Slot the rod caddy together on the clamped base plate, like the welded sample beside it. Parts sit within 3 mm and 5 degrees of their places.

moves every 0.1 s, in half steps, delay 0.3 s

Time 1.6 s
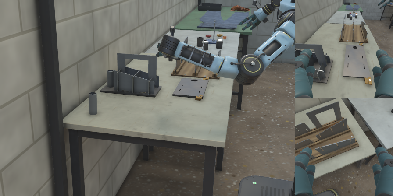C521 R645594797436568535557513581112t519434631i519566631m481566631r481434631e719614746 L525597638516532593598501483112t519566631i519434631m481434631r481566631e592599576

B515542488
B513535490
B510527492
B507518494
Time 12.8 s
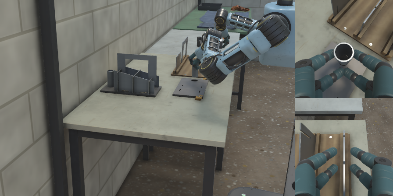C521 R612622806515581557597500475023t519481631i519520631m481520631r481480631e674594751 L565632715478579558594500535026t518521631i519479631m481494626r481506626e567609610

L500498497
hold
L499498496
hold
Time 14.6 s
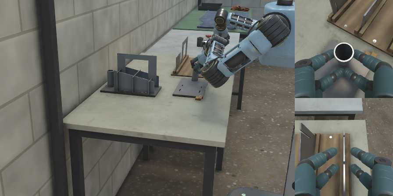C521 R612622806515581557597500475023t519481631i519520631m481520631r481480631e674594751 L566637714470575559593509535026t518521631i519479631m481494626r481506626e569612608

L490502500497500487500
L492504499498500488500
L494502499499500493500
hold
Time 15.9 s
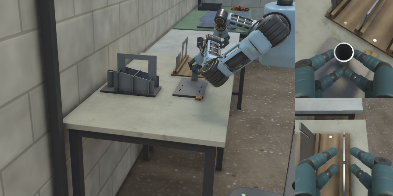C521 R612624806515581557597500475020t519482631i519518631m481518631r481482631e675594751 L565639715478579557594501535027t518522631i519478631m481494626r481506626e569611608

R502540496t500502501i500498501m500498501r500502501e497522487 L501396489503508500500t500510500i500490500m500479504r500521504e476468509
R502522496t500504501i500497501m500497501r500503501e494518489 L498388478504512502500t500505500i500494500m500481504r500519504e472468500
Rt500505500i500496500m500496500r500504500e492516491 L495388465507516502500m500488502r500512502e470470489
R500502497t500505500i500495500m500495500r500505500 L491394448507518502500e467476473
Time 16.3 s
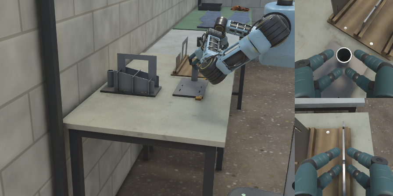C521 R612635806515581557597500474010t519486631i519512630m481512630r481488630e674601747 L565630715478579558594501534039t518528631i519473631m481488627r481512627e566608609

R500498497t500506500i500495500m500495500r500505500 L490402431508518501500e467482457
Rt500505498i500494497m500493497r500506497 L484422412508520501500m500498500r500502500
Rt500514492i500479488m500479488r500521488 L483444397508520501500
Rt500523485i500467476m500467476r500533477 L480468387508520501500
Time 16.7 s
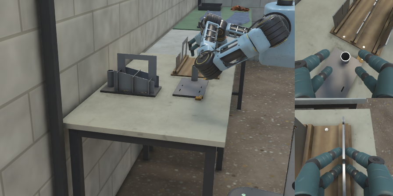C521 R612638806515581557597500474002t519491632i519509631m481509631r481491631e674604745 L564610709483576563597501526051t518533631i519467631m481469631r481531631e561603607

Rt500525483i500464472m500464472r500535473 L480484382508520501500
Rt500524484i500465473m500465473 L481496379508520501500
L481500376507520499500
Rt500523485 L481502376507520499500
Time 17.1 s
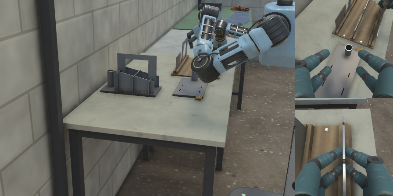C521 R612638806515581557597500474000t519493631i519507631m481507631r481493631e674604745 L561598692490572569599500514050t518533631i519467631m481467631r481533631e556603593

L479502377507520499500
L481502379507518499500
L480502384506516501500
L484502402504514499500
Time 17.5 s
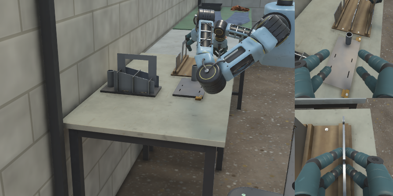C521 R612638806515581557597500474000t519494630i519507630m481507631r481494630e674604745 L557597671499568573600500501050t518533631i519467631m481467631r481533631e559606570

L489500426502510499500
L494500455502506499500
hold
hold
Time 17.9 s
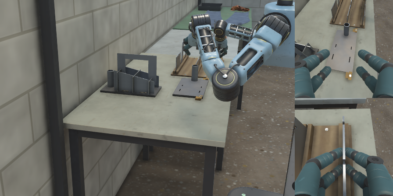C521 R612638806515581557597500474000t519494630i519507630m481507631r481494630e674604745 L554597651507565576600501491050t518533631i519467631m481467631r481533631e568604548

hold
hold
hold
L500502497
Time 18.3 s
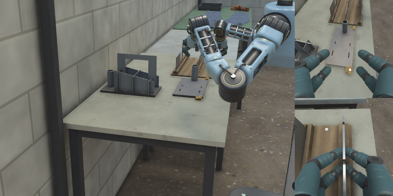C521 R612638806515581557597500474000t519494630i519507630m481507631r481494630e674604745 L553597645509564576599500488050t518533631i519467631m481467631r481533631e571603543

R502494496 L501502494
hold
L502500496
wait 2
R500462497e488502502
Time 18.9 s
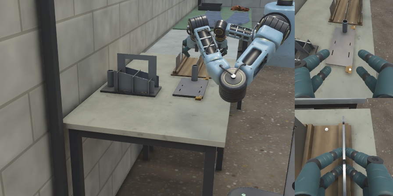C521 R612638806515581557597500474000t519494630i519507630m481507631r481493630e674604745 L553598645509564576599500488050t518533631i519467631m481467631r481533631e571603543

R500428497e486492509
R501402494500498500500e484480518
R499394493500496497500e486470524
R496394480500484497500e497470521
R490402469500470500500e506474513
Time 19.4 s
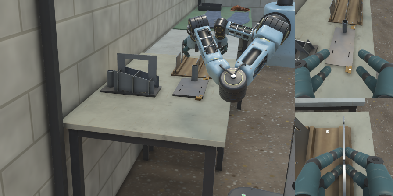C521 R612633806515581557597500474000t519494630i519507630m481507631r481493630e673604746 L553598645509564576599500488050t518533631i519467631m481467631r481533631e571603543

R485422453500460500500e515484506
R481442443500456500500e516494500
R477460434500454500500e516502494
R474472431500454500500
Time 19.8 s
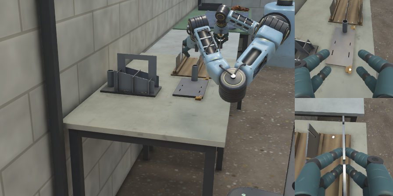C521 R610615803510581558599500483000t519494630i519507630m481507631r481493630e672599749 L553598645509564576599500488050t518533631i519467631m481467631r481533631e571603543

R473484429499454498500
R474492431499454498500t500522486i500465473m500465472
R474496431500454500500
R475496432500454500500
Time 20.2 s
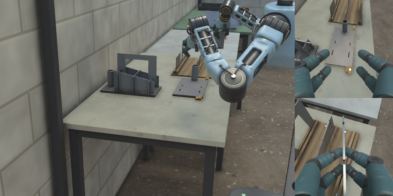C521 R606607793494581559599500511000t519494630i519507630m481507631r481493630e675599748 L553598645509564576599500488050t518533631i519467631m481467631r481533631e571603543

R474498434500454500500e512508490
R472496435500454500500e512504493
R474498436499454498500e509504495
R474496436499454498500e505506496
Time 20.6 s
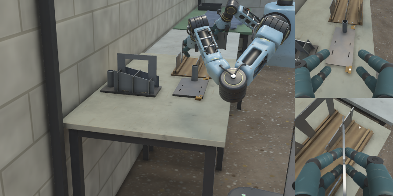C521 R600606781478581555592499539000t519494630i519507630m481507630r481493630e677602745 L553598645509564576599500488050t518533631i519467631m481467631r481533631e571603543

R475498438500454500500e503508495
R473496439498454501500e503506495
R473496439498454501500
R472496440500452500500
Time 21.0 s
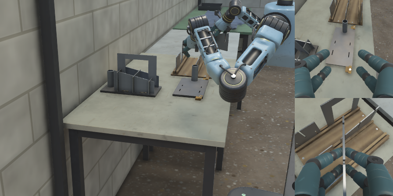C521 R595606770464581547578498563000t519493630i519507630m481507630r481493630e679603744 L553598645509564576599500488050t518533631i519467631m481467631r481533631e571603543

R472498440500452500500
R472498440500454500500
R471496443498454501500
R471496443500454500500
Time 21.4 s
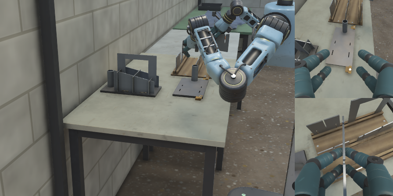C521 R589606759452581535557498582000t519493630i519507630m481507630r481493630e679604743 L553598645509564576599500488050t518533631i519467631m481467631r481533631e571603543

R471496443500454500500
R470496442499454498500
R469496443497452500500
R467496444498452501500e478480521
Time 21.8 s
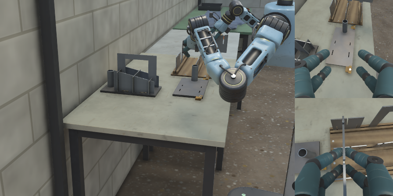C521 R583606749444581520531498595000t519493630i519507630m481507630r481493630e678603744 L553598645509564576599500488050t518533631i519467631m481467631r481533631e571603543

R467496444498454501500
R467496444500454500500
R467496444500454500500
R466496443500454500500
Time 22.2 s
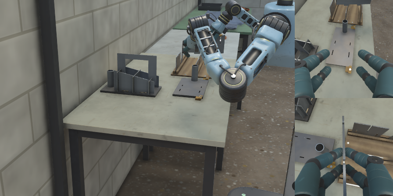C521 R577607738442581503502498600000t519493630i519507630m481507630r481493630e674601747 L553598645509564576599500488050t518533631i519467631m481467631r481533631e571603543

R463496442498454501500
R463496442498454501500
R462496441498454501500
R460494439498452501500
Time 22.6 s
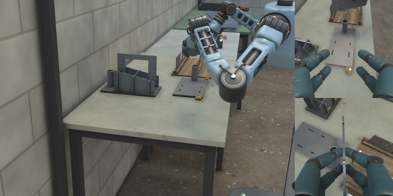C521 R571607728443581487474498597000t519493630i519507630m481507630r481493630e668598751 L553598645509564576599500488050t518533631i519467631m481467631r481533631e571603543

R459494441500452500500
R458496439501454502500
R456496437501454502500
R456496437498454501500
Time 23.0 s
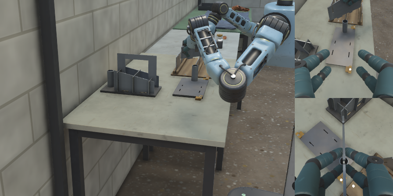C521 R563607718449581471448498585000t519493630i519507630m481507630r481493630e656600751 L553598645509564576599500488050t518533631i519467631m481467631r481533631e571603543

R455498436498454501500t500522487m500464471
R455504436498456501500
R455514436501456502500
R459524441501456502500
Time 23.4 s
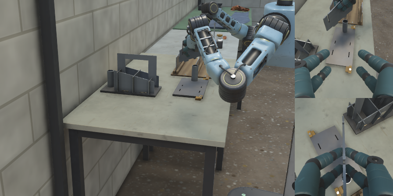C521 R555607707460581457425498566000t519493630i519507630m481507630r481493630e641601747 L552598645509564576599500488050t518533631i519467631m481467631r481533631e571603543

R464538450501458502500
R471550459500462503500
R482558476498476501500
R493562488500488500500
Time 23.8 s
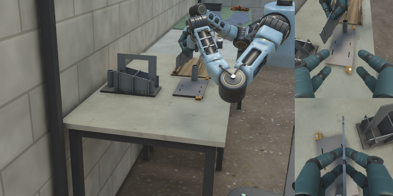C521 R547610695474581448409498542000t519493630i519507630m481507630r481493630e626601741 L552598645509564576599500488050t518533631i519467631m481467631r481533631e571603543

R500562497
R504560499
R504552502
R504542502
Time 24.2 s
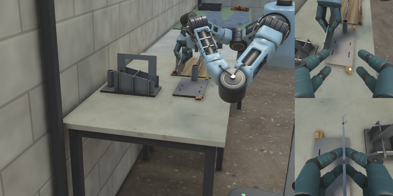C521 R542620689484581443403498526000t519493630i519507630m481507630r481493630e622603736 L552598645509564576599500488050t518533631i519467631m481467631r481533631e571603543

R503524500
R503510500
hold
hold
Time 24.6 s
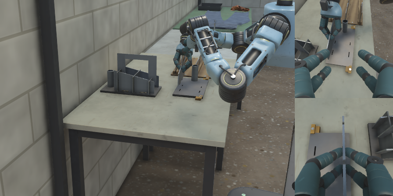C521 R542630689484581444403498525000t519493630i519507630m481507630r481493630e624606735 L552598645509564576599500488050t518533631i519467631m481467631r481533631e571603543

hold
hold
hold
R504496502
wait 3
R507508499504502507500
R512518498507502515500t500521488i500465472
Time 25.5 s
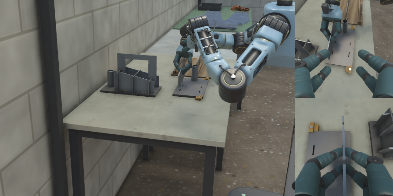C521 R543632690484581444403498525000t519493630i519507630m481507630r481493630e625607735 L552598645509564576599500488050t518533631i519467631m481467631r481533631e571603543

R514522499507502518500
R514518499506500516500
R512514498503500510500
R507510499
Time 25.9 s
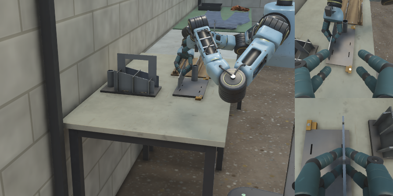C521 R543635689479581446404492526000t518493630i519507630m481507630r481493630e627608735 L552598645509564576599500488050t518533631i519467631m481467631r481533631e571603543

hold
R503502500
hold
R504502499
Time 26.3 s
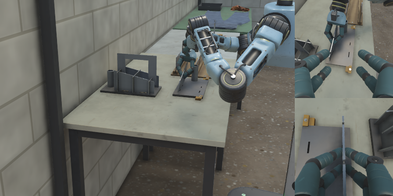C521 R545638689474581447405486526000t518493630i519507630m481507630r481493630e632610736 L552598645509564576599500488050t518533631i519467631m481467631r481533631e571603543

R504502499
R504502499
R501498502499500496500
R498496501497500490500
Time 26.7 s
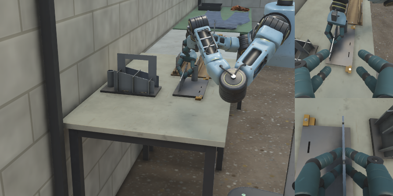C521 R545638689474581447404486526000t518493630i519507630m481507630r481493630e632610736 L553598645509564576599500488050t518533631i519467631m481467631r481533631e571603543

R494496502496500485500
R491498502497500484500
R493500504498500488500
R494500502499500493500
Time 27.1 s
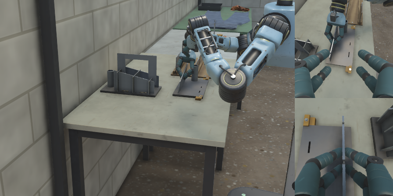C521 R544639689477581446404490526000t518493630i519507630m481507630r481493630e631610735 L553598645509564576599500488050t518533631i519467631m481467631r481533631e571603543

R498500501
hold
hold
R501500502500500500500
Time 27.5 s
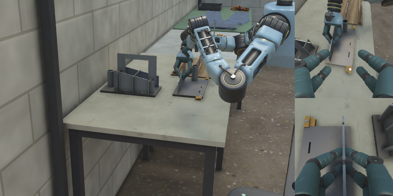C521 R543639690483582445404498526000t518493630i519507630m481507630r481493630e627609734 L552598645509564576599500488050t518533631i519467631m481467631r481533631e571603543

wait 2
R502502499t500516491i500472481m500471479r500528481
R502500499t500506498i500490495m500489495r500510495
Rt500499500i500501500m500501500r500499500
Ri500501500m500501500
Rt500498500i500501500m500501500r500499500
Rt500500499
Rt500492500i500507500m500508500r500492500
